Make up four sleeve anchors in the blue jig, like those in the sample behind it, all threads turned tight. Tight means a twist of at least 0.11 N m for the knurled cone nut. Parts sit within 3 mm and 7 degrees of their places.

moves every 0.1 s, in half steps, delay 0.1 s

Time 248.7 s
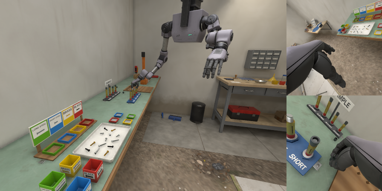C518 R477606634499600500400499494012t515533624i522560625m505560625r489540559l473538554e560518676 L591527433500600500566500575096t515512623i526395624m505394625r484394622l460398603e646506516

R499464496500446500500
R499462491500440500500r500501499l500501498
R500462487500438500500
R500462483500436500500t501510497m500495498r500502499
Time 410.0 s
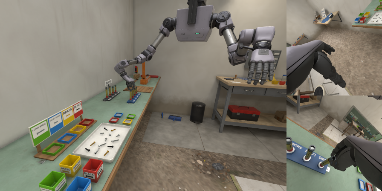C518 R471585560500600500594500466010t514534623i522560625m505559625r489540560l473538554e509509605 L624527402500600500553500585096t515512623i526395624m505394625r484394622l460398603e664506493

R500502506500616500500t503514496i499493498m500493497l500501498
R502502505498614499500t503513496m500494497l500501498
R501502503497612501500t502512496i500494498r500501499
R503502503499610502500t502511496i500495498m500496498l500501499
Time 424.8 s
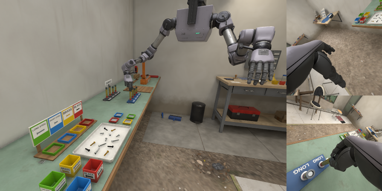C518 R470586561501600502520502402011t514533623i522559625m505559624r488542557l473538552e515507633 L624527402500600500553500585096t515512623i526395624m505394625r484394622l460398603e664506493

R504502501499600502500
R502502501499596504500t504517494i499491497m500493497l500501499
R504502501499598504500t504516495l500501499
R504502501501596503500t503514495i499492497m500494497
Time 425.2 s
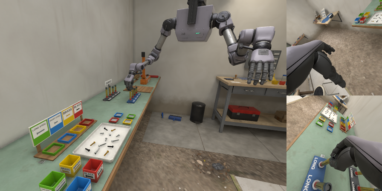C518 R471586561501600500449501414011t514533624i522560625m505559625r488543556l472540551e531511640 L624527402500600500553500585096t515512623i526395624m505394625r484394622l460398603e664506493

R504502499501604503500
R503502499501610503500
R503502499501616503500t503515495
R503502499503614503500t503517494i499491497m500493497
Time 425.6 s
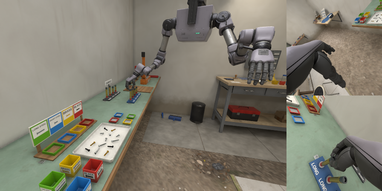C518 R471586561501600500403501475011t514533623i522559625m505558624r488543556l472540550e546520630 L624527402500600500553500585096t515512623i526395624m505394625r484394622l460398603e664506493

R503502499504616501500
R503502499502618501500
R501502496502618501500
R503502497504618499500
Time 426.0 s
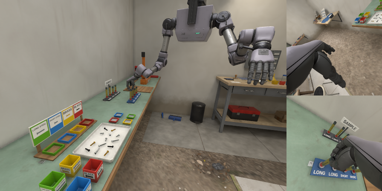C518 R471586561500600499418501557010t514533623i522559625m505558624r488543556l472540550e549524609 L624527402500600500553500585096t515512623i526395624m505394625r484394622l460398603e664506493

R503502497504618499500
R501500498503618499500
R500500500503584499500
R502500501503536499500
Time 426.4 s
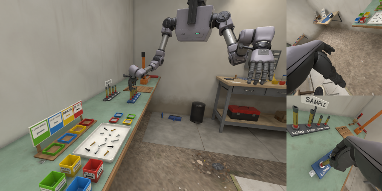C518 R471586560499600499488501599011t514533623i522560625m505559624r488543556l472540550e536520589 L624527402500600500553500585096t515512623i526395624m505394625r484394622l460398603e664506493

hold
hold
R499500497501498498500t503515495i499492497m500494497
R499500497501494498500t501507498i500496499m500497499
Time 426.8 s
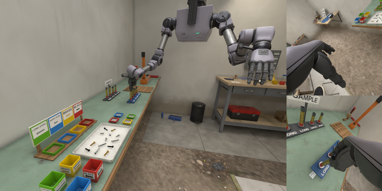C518 R472586560500600500495500600010t514533623i522560625m505559624r488543556l472540550e533518586 L624527402500600500553500585096t515512623i526395624m505394625r484394622l460398603e664506493

R499500497500486500500t500499500i500501500m500500501
R500502500500476500500m500501500
R502502501500456500500
R502502501498434499500t500500499i500501500m500501500
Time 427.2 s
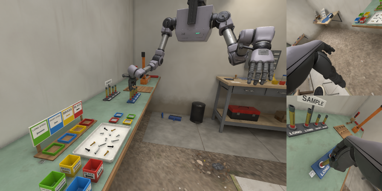C518 R471586560500600501485499599014t515531624i522561625m505559625r488543556l472540550e535519587 L624527402500600500553500585096t515512623i526395624m505394625r484394622l460398603e664506493

R504504501498412499500t500499500i500501500m500502500
R501502503499396502500t500497500i500503500m500504500
R501500503499388502500
R501500504498386499500t500499500
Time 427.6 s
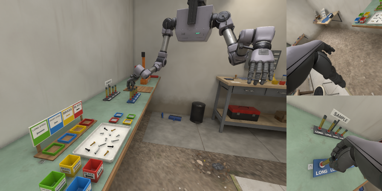C518 R472586560501600500430500572017t515530623i522563625m505562625r488543556l472540550e545523600 L624527402500600500553500585096t515512623i526395624m505394625r484394622l460398603e664506493

R499500504498386499500
R499500502497388501500m500501500r500499502l500499502
R499500502497386501500t500499500i500501500m500502500r500499505l500499504
R499500502498388499500t500499501r500497506l500499504
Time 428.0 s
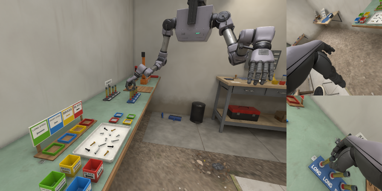C518 R472586561500600501401501483020t515529623i522565625m505564625r488542557l472539552e550522622 L624527402500600500553500585096t515512623i526395624m505394625r484394622l460398603e664506493

R497500503496394499500r500499505l500499505
R496500501496398499500t500499501r500499504l500499504
R496498501498400499500r500500503l500499504
R498498499499404497500r500500503
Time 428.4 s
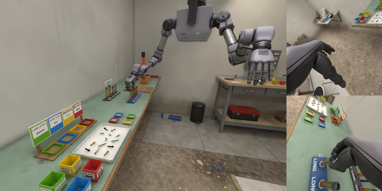C518 R472587561499600501442501418023t514528624i522566625m505566625r489540564l473538557e539515638 L624527402500600500553500585096t515512623i526395624m505394625r484394622l460398603e664506493

R496498501499406497500
R496500499499402497500i500501500
R497498497499400496500
R499498497499396496500
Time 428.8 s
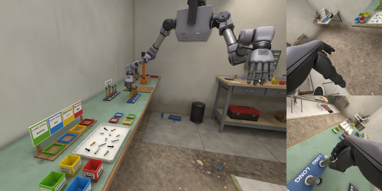C518 R471587561498600501510501400024t514527625i522566625m505566625r489540566l473538559e522508638 L624527402500600500553500585096t515512623i526395624m505394625r484394622l460398603e664506493

R497496497499388496500
R498496495499384496500
R500496494499394496500
R503496497501434496500
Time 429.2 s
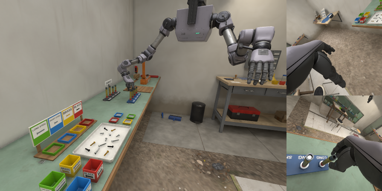C518 R470587561499600500580501440024t514527625i522567625m505566625r489540566l473538559e511508618 L624527402500600500553500585096t515512623i526395624m505394625r484394622l460398603e664506493

hold
Rt501500500
hold
R499500497
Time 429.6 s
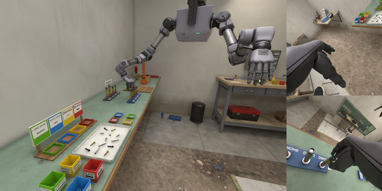C518 R471587561500600500590500456024t515527625i522567625m505566625r489540566l473538559e510509608 L624527402500600500553500585096t515512623i526395624m505394625r484394622l460398603e664506493

hold
Rt500504500i500497500m500498501
Rt500506500i500495500m500496501
Rm500496500
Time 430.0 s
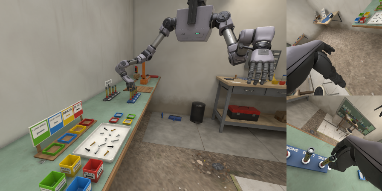C518 R471587560500600500590500456021t515529625i522565625m505565625r489540566l473538559e509509608 L624527402500600500553500585096t515512623i526395624m505394625r484394622l460398603e664506493

Rt500502500
Rt500508498i500496499m500496499r500500499
Rt501515495i499493498m500493497r500500497l500500497
R500500500500502500500t501509497i500495498m500496498
R499500497500508500500i500494498r500500497
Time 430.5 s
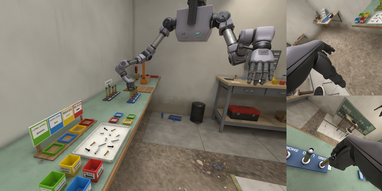C518 R471587561500600500590500456012t515534624i522563625m505560625r489540565l473538558e509509608 L624527402500600500553500585096t515512623i526395624m505394625r484394622l460398603e664506493

R497500497500522500500t501509497r500500497l500500498
R498500499500540500500t502512496i499493498m500496498l500500498
R499500502499564502500t502513496i499492498r500500497l500500498
R499500504499590502500t503515495i499491497m500495498l500501498
